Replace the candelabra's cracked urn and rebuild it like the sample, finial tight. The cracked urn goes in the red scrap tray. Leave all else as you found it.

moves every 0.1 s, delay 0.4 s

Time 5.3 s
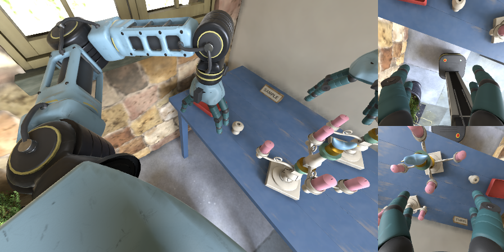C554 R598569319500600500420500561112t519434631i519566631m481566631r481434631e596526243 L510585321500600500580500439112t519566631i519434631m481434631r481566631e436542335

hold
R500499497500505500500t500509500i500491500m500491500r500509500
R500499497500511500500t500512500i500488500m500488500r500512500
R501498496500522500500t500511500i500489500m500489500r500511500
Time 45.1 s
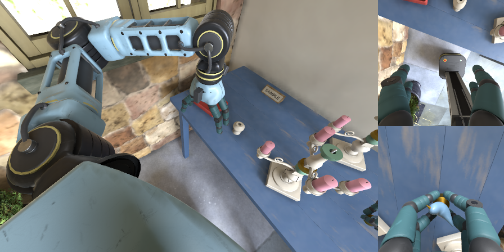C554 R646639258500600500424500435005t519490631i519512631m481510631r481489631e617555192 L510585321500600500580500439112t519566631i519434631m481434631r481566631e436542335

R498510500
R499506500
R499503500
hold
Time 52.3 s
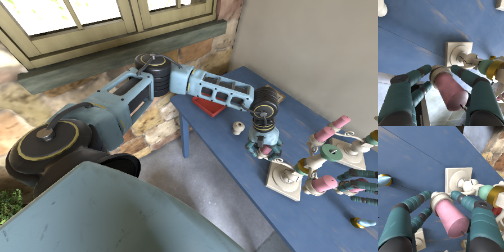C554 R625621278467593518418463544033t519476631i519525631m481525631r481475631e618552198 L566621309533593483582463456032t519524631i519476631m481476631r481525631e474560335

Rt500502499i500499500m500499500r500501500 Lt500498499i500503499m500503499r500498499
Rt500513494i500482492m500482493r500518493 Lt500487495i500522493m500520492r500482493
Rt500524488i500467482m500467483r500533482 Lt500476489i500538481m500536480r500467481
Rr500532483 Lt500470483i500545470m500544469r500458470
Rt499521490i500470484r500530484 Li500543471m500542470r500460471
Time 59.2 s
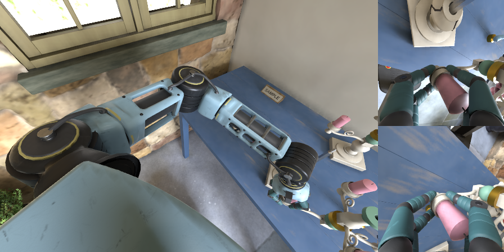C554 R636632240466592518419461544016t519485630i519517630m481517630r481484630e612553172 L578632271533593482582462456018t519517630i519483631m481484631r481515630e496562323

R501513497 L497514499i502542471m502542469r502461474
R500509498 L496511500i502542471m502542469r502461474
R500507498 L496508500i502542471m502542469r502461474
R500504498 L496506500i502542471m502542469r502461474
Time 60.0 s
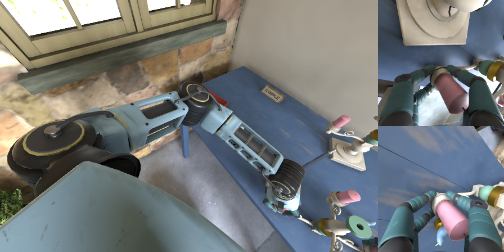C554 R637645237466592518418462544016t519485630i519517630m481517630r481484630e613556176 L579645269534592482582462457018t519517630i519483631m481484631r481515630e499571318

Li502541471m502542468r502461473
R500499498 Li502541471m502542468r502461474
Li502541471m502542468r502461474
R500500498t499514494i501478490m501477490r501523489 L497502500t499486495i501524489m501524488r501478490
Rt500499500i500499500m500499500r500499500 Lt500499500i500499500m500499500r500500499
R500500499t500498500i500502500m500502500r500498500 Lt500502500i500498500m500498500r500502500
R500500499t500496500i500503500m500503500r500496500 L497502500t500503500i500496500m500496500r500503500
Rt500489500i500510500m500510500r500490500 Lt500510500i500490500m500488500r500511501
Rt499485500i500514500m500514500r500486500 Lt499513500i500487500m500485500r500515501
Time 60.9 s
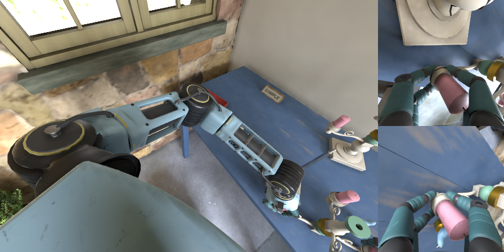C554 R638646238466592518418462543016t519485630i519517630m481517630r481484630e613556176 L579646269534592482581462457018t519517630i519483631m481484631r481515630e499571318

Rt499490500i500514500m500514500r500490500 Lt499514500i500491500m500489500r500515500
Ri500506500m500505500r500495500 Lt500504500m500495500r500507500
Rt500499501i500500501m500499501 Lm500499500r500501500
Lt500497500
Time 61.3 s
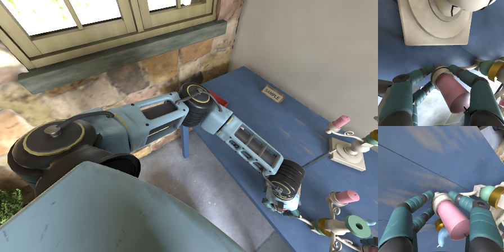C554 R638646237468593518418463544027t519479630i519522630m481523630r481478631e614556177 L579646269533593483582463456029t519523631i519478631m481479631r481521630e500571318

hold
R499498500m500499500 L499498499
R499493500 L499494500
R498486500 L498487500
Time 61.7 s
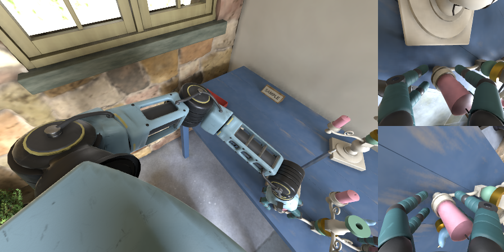C554 R638646237468593517418463544048t519468631i519532631m481532631r481469631e614556176 L579647269533593483582463456047t519532631i519469631m481469631r481532631e500571318

R498476500 L498477500
R498466500 L498466500e501481506
R498458500 L499458500500501500500t500512500i500488500m500488500r500512500e501476507
R498453500 L498454502
R498455499 L497456507501506500500
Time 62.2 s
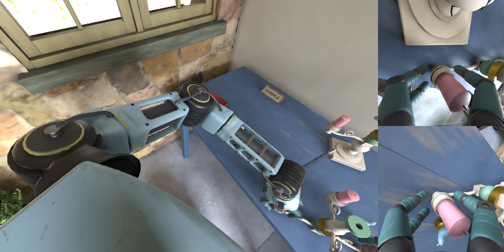C554 R638645237468593517418463544047t519468631i519531631m481531631r481469631e613556176 L579645269533593483582463456046t519531631i519469631m481469631r481532631e500570318

R499461500 L493463516504514500500
R498472500 L489475529507524500500
R498483500 L485487541510534499500
R498491500 L483496550512540497500
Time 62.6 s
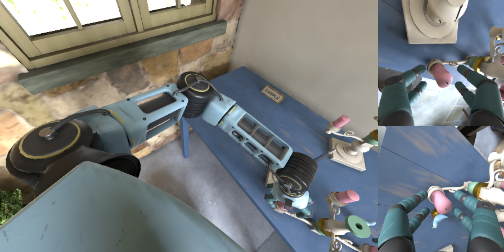C554 R638633237468593517418464544047t519468631i519531631m481531631r481469631e612553171 L579633269533593483582463456062t519540631i519461631m481461631r481539631e500564321

L483501552513544494500
L484504551514544491500
L486504546514543488500
L489504541513540484500
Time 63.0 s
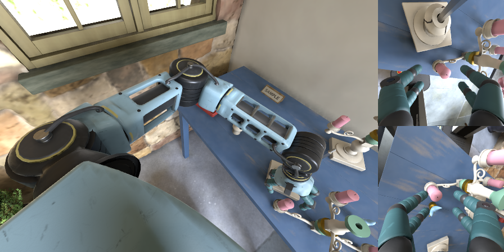C554 R638622237468593517418464544047t519468631i519531631m481531631r481469631e610552168 L576623277529594482570467436070t519543631i519457631m481457631r481543631e495558326

L493504535512538481500
L497504529509534478500
L500503523507531476500
R499499500 L504502517504527474500
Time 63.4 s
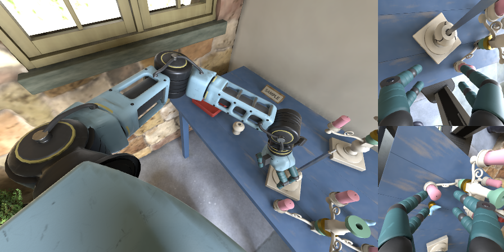C554 R638621237468593517418464544047t519468631i519531631m481531631r481469631e610552168 L572624292528594482534473410070t519543631i519457631m481457631r481543631e486557331

L507502511501524473500
L510502505498520472500
L514501500496516471500
L515501497494513472500
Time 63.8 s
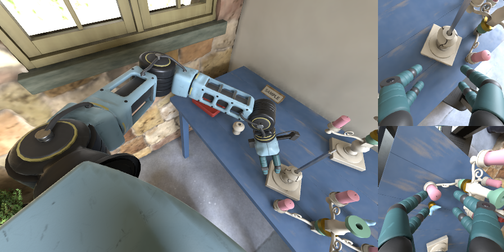C554 R638621237468593517418463544047t519468631i519531631m481531631r481469631e610552168 L570625304542588479483484403070t519543631i519457631m481457631r481543631e475560335

L515501495493510475500
L512501495493508479500
L508501496494505485500
L504500498496503490500
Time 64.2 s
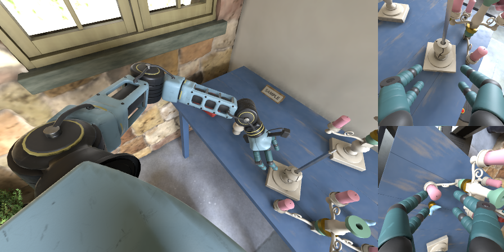C554 R638621237468593517418463544047t519468631i519531631m481531631r481469631e611552168 L574626306560572465456493410070t519543631i519457631m481457631r481543631e467568335

hold
L500499499
hold
hold
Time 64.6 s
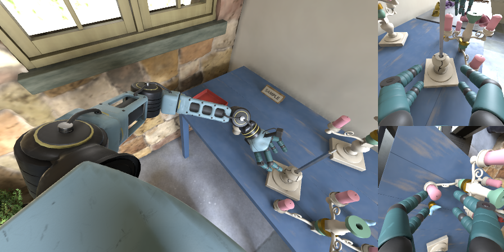C554 R638621237468593517418463544047t519468631i519531631m481531631r481469631e611552168 L579626304571553454446499416070t519543631i519457631m481457631r481543631e465580331

hold
hold
L499500499
R498500500 L500500499
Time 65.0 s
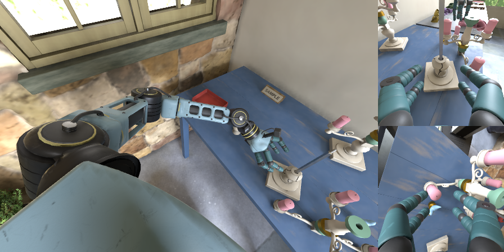C554 R638621237468593517418463544047t519468631i519531631m481531631r481469631e611552168 L580626304573549452445500416070t519543631i519457631m481457631r481543631e465583330

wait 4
L501501497
L505503495
R499499500 L512507491
L517511487
L522514484
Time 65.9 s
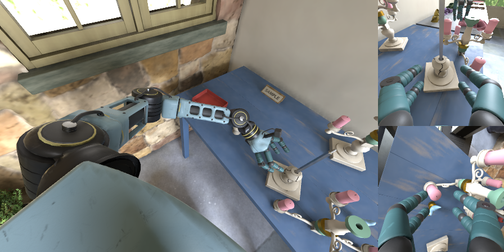C554 R638622237468593517418463544047t519468631i519531631m481531631r481469631e611552168 L580626304573549452445500416070t519543631i519457631m481457631r481543631e465583330

L524516482
L524516483
L521514485t500494500i500505500m500505500r500495500
L515510488
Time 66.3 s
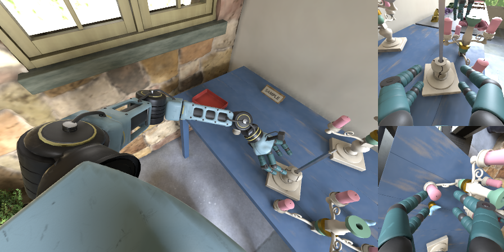C554 R638622237468593517418464544047t519468631i519531631m481531631r481469631e611552168 L584628302573549452445500416070t519543631i519457631m481457631r481543631e469584328

L510507492t500494500i500505500m500505500r500495500
Lt500495500i500505500m500505500r500495500
Lt500495500i500505500m500505500r500495500
Lt500495500i500505500m500505500r500495500
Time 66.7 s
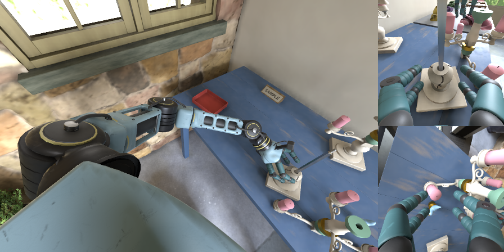C554 R638622237468593517418464544047t519468631i519531631m481531631r481469631e611552168 L591633297573549452445499416070t519543631i519457631m481457631r481543631e477588323

Lt500495500i500505500m500505500r500495500
Lt500495500i500505500m500505500r500495500
Lt500496500i500505500m500505500r500495500
Lt500496500i500505500m500505500r500495500
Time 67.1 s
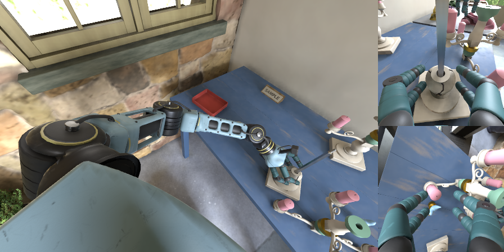C554 R638622237468593517418464544047t519468631i519531631m481531631r481469631e610552168 L595635294573549452445500416054t519535631i519464631m481464631r481537631e480589321

Lt500496500i500505500m500505500r500495500
Lt500496500i500505500m500505500r500495500
Lt500496500i500505500m500505500r500495500
Lt500496500i500505500m500505500r500495500
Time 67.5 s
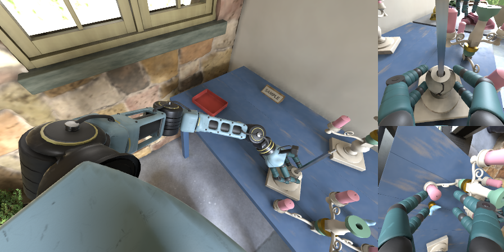C554 R638622237468593517418463544047t519468631i519531631m481531631r481469631e610552168 L595635294573549452445500416043t519529631i519469631m481469631r481531631e480589321

L499499499t500501500i500505500m500501500r500495500
Lt500498500i500504499m500505499r500495499
Lt500492498i500513496m500515496r500486496
Lt500485495i500521492m500524491r500478492
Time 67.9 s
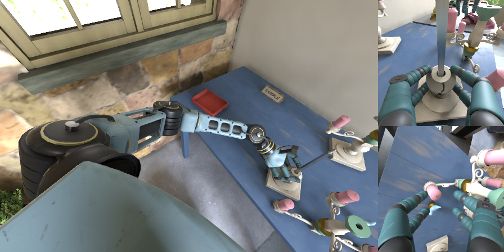C554 R638622237468593517418463544047t519468631i519531631m481531631r481469631e611552168 L595635294573549452445500416034t519525631i519474631m481474631r481526631e480589321

Lt500485495i500523491m500526490r500475490
Lm500525490r500475490
Lt499489496i500520492
hold
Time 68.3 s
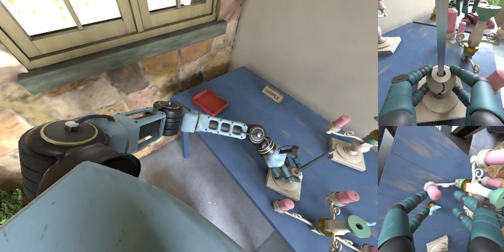C554 R638622237468593517418463544047t519468631i519531631m481531631r481469631e611552168 L595635294573549452445500416028t519522631i519478631m481476631r481524631e480589321

Lm500525490
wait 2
L498497500
L498494500
L499486500
L499476500
L499461500e499477516
L498449499e499468520
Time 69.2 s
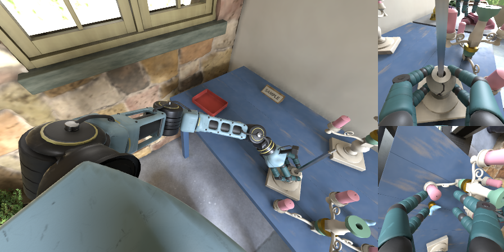C554 R638622237468593517418463544047t519468631i519531631m481531631r481469631e610552168 L595635294573549452445500416022t519519630i519480630m481477631r481523631e480589321

L498438499e499462521
L498432499e500462518
L498429499e500462515
L499427499e501463512
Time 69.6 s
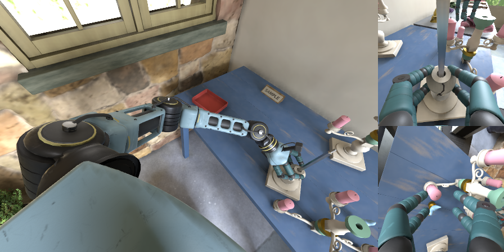C554 R638622237468593517418463544047t519468631i519531631m481531631r481469631e610552168 L595629294573549452446500416022t519519630i519480630m481477631r481523631e480585324

L499427500e500463510
L499427499e503464507
L498427500e503465505
L497430501e504466503
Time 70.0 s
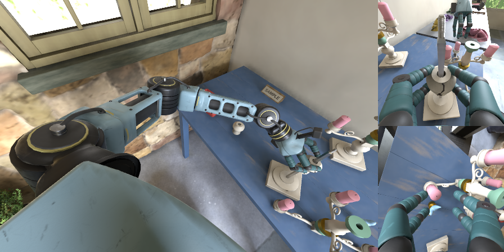C554 R638621237468593517418463544047t519468631i519531631m481531631r481469631e610552168 L595611294573549452446500416022t519519630i519481630m481477631r481523631e479572331

L495439509
L491451520500499500500
L486469537
L481486552500498499500
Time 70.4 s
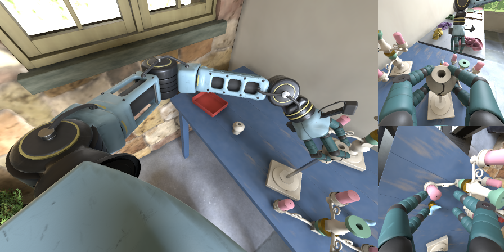C554 R638621237468593517418463544047t519468631i519531631m481531631r481469631e610552168 L595584294573549452446500416022t519519629i519481630m481477631r481523631e479560334

L476500563500497499500
L474509570500496500500
L473513573500496500500
L472515573500496500500
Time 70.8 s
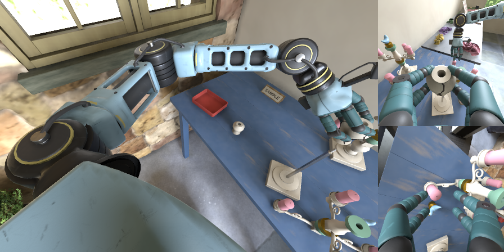C554 R638621237468593517418463544047t519468631i519531631m481531631r481469631e610552168 L594568298573549453446500416022t519519629i519481630m481477631r481523631e477552335

L471517573500495500500
L470519572501493500500
L468523570501491500500e483506502
L466526568501490501500
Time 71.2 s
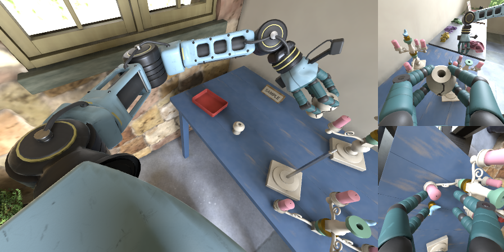C554 R638621237468593517418463544047t519468631i519531631m481531631r481469631e611552168 L586568322575549456449500414022t519519629i519481630m481477631r481523631e469556337

L465527567500489501500
L464529565500488501500
L463533562500486500500
L461536559501484500500
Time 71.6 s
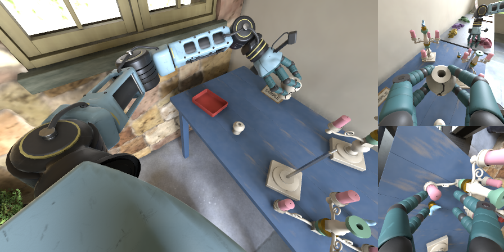C554 R638621237468593517418463544047t519468631i519531631m481531631r481469631e610552168 L576574346578549461455500411022t519519629i519481630m481477631r481523631e463559338

L459541555501482501500
L457544551501480501500t499491497i501519493m501525489r501475490
L456547545501478501500
L456551539500476501500
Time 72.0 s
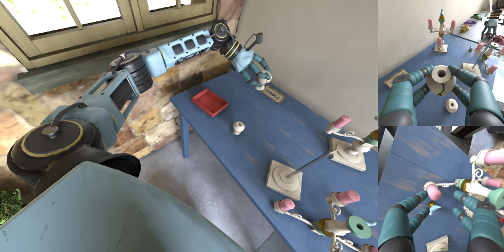C554 R638621237468593517418463544047t519468631i519531631m481531631r481469631e611552168 L565583368582549471467500406022t519519629i519481630m481477631r481523631e458562338

L455555531500473501500
L455557525500472501500
L457555519501472501500e466510489
L461550514500475501500e474507491
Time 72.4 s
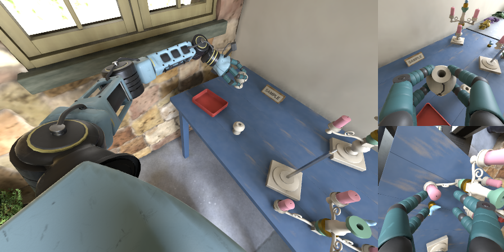C554 R638621237468593517418463544047t519468631i519531631m481531631r481469631e611552168 L553596384586550487485500401022t519519630i519481630m481477631r481523631e450567336

L471538509500481501500
L480527505500487500500
L489514503500492500500
hold
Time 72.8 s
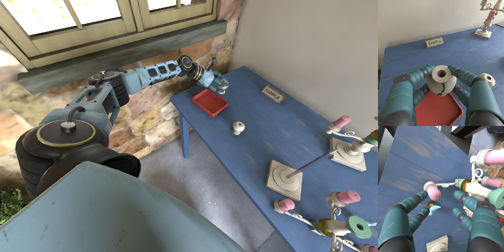C554 R638621237468593517418464544047t519468631i519531631m481531631r481469631e611552168 L537616396585551516519500402022t519519630i519481630m481477631r481523631e438572333

hold
hold
L499499499
hold
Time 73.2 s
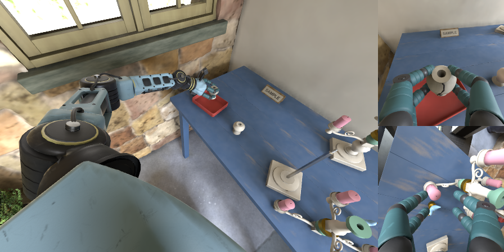C554 R638621237468593517418464544047t519468631i519531631m481531631r481469631e611552168 L529627399580551531536500407022t519519630i519481630m481477631r481523631e433573331

L499501499
L500504500
L501509501
L501516501
L500521501
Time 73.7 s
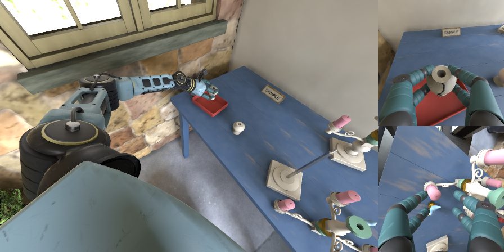C554 R638621237468593517418464544047t519468631i519531631m481531631r481469631e611552168 L529627399580551532538500407022t519519630i519481630m481477631r481523631e433573331

L498525502
L498525502
L498523501
L499518500i501518493m501525490r501475489
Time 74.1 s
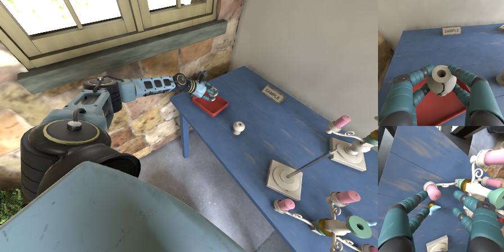C554 R638621237468593517418464544047t519468631i519531631m481531631r481469631e611552168 L529630399580551532538500407022t519519630i519481630m481477631r481523631e435575331

L499514499
L499510499t500495499i501509497m501513496r501487496
L499506499t500501500i500501500m500500499r500500501
Lt500502500i500498500m500498500r500502500
